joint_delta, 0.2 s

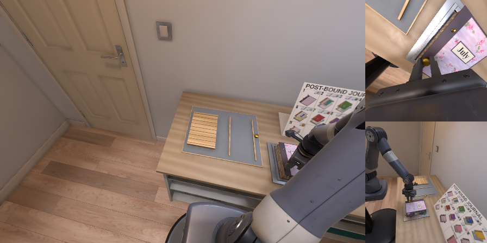R joints 33 38 99 0 43 -89, 402 -226 83, 0 0 -100, 83 -56 0, 21. Torso joints 511. Base. Camera 16 170 731, 62 14 -77, 22 -97 0

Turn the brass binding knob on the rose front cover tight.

R499500498498503779479 B500500500
